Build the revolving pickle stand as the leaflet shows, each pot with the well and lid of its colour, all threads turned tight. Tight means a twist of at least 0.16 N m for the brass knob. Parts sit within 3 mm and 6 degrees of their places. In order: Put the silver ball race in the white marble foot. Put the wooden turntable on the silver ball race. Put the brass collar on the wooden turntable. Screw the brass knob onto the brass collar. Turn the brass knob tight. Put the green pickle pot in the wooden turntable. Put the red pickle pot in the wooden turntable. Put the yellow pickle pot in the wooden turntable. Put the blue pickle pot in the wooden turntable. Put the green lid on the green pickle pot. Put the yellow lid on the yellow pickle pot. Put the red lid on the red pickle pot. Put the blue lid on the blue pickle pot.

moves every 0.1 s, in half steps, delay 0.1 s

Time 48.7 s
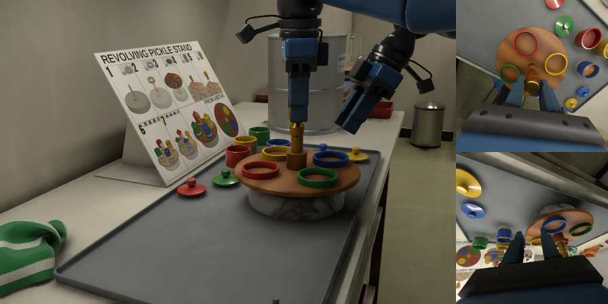C518 R557552448448585496508500400035e664495428 L531542427500600500518500598033e577493362

L500500500500568500500
L500500500500524500500
hold
hold
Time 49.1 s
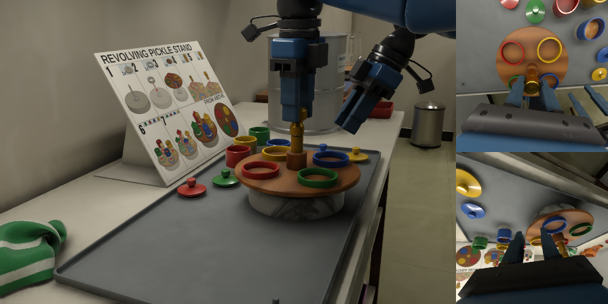C518 R557552448448585496508500400035e664495428 L531542426500600500565500576033e577493363

L500500500500500500510
hold
hold
hold
L500500500500492500500
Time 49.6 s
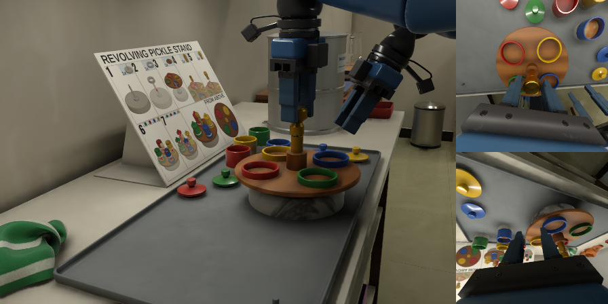C518 R557552448448585496508500400035e664496428 L531542427500600500565500576043e577493363

L500500500500450500500
L500498500500406500500
L500498500500386500500
L500500500500382500500
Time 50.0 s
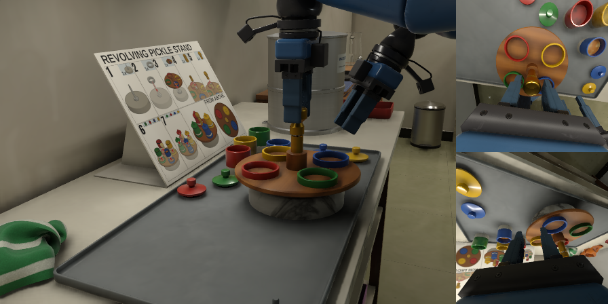C518 R557552448448585496508500400035e664496428 L531542427500600500544500590043e577493363

L500500500500382500500
L500500500498382500500
L500500500498382500500
L502500500500384500500
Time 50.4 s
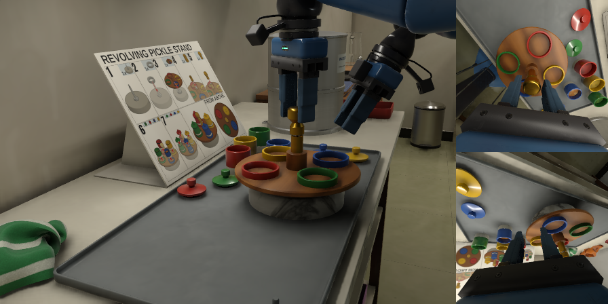C518 R557552448448585496508500400035e664496428 L531542427500600500447500585043e577493363

L502500500500382500500
L500498500500382500500
L500498500500382500500
L500500500500382500500
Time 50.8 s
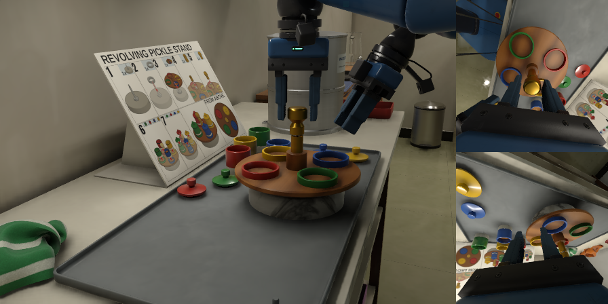C518 R557552448448585496508500400035e664496428 L531542427500600500401500512043e577493363

L500500500500382500500
L500500500500384500500
L500500500500382500500
L500500500500382500500
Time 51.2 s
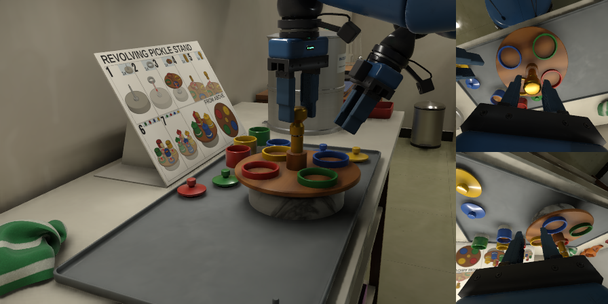C518 R557552448448585496508500400035e664496428 L531542427500600500428500430043e577493363

L500498500500382500500
L500498498500382500500
L500500500500382500500
L500500500500382500500
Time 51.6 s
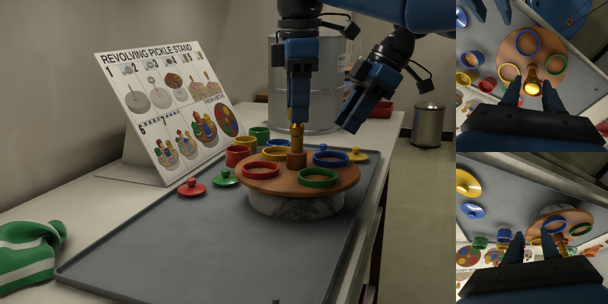C518 R557552448448585496508500400035e664495428 L531542427500600500510500400043e577493363

L500500500500384500500
L500500500500382500500
L500500500500382500500
L500498500500382500500
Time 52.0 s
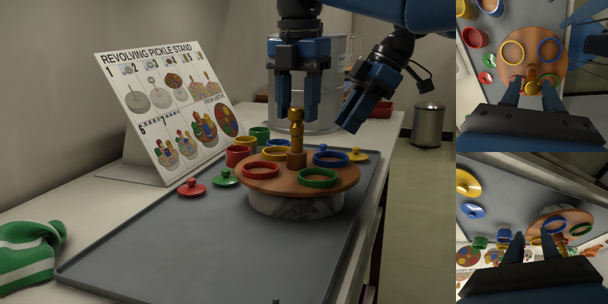C518 R557552448448585496508500400035e664496428 L531542427500600500584500445043e577493363

L502498500500384500500
L502500500500392500500
L500500500500432500500
L500500500500476500500
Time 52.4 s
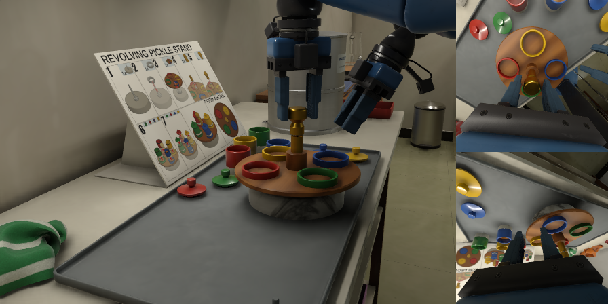C518 R557552448448585496508500400035e664496428 L531542427500600500598500519043e577493363

hold
hold
L500500500500500500480
hold
hold
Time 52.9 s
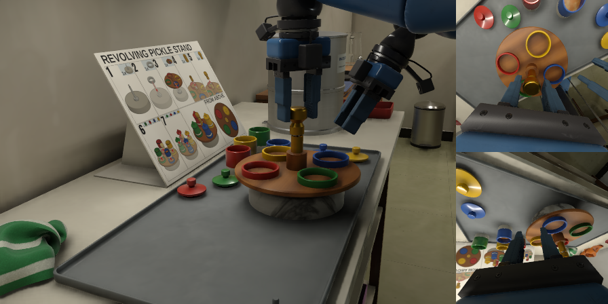C518 R557552448448585496508500400035e664496428 L531542427500600500592500539043e577493363

hold
hold
hold
L500498500500508500500
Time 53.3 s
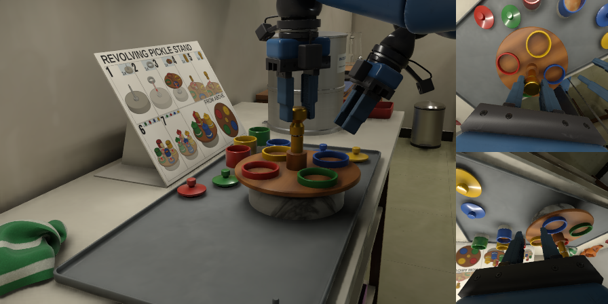C518 R557552448448585496508500400035e664496428 L531542427500600500592500539033e577493363

L500498500500550500500
L500498500500594500500
L500498500500614500500
L500498500500618500500
